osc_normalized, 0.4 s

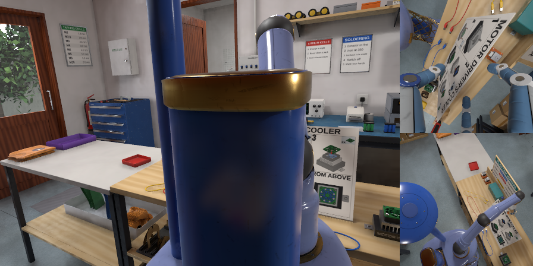R 569 126 320, -17 0 -99, 99 0 -17, 89, tips 0 -53 146, 46 26 147, -46 26 147. Base. Camera -402 -99 485, 84 49 -24, 49 -87 -6

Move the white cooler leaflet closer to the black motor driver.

[0.000, 0.000, 0.000, 0.000, 0.000, 0.000, -0.26, 0.000, 0.000, 0.000, 0.000, 0.000, 0.000, 0.000, 0.000, 0.000, 0.005, -0.175, 0.001]
